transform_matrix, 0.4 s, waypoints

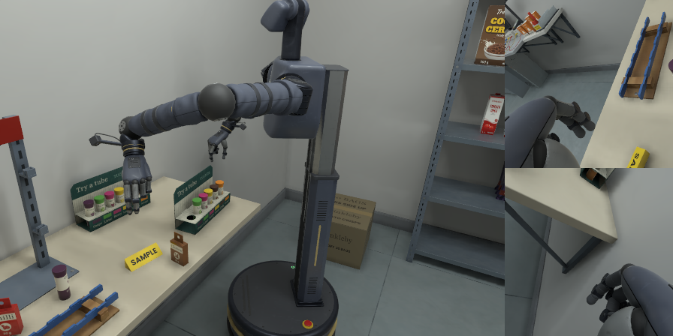R 320 -300 843, 0 0 -100, 82 57 0, 34, tips 15 13 124, 15 80 125, 7 43 75, -10 40 66, -21 39 59. L 547 431 989, 0 6 -100, 26 -96 -6, 61, tips 15 -9 125, 24 -85 126, 6 -84 126, -10 -40 66, -22 -39 60. Base. Camera 285 1366 1502, -7 -92 -39, -100 7 4
right matrix: -0.565 0.825 -0.001 0.320 0.825 0.565 0.000 -0.300 0.001 -0.001 -1.000 0.843; gripper: 0.034; thumb: 0.015 0.013 0.124; index: 0.015 0.080 0.125; middle: 0.007 0.043 0.075; ring: -0.010 0.040 0.066; little: -0.021 0.039 0.059
left matrix: 0.965 0.262 0.003 0.547 0.261 -0.963 0.062 0.431 0.019 -0.059 -0.998 0.989; gripper: 0.061; thumb: 0.015 -0.009 0.125; index: 0.024 -0.085 0.126; middle: 0.006 -0.084 0.126; ring: -0.010 -0.040 0.066; little: -0.022 -0.039 0.060
base: 0.000 0.000 0.000

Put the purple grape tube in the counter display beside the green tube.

right matrix: -0.568 0.823 -0.002 0.320 0.823 0.568 0.001 -0.300 0.002 -0.001 -1.000 0.842; thumb: 0.016 0.013 0.124; index: 0.015 0.081 0.125; middle: 0.007 0.043 0.074; ring: -0.010 0.040 0.065
left matrix: 0.975 -0.205 0.086 0.618 -0.214 -0.969 0.124 0.506 0.058 -0.139 -0.989 0.988; little: -0.021 -0.039 0.059
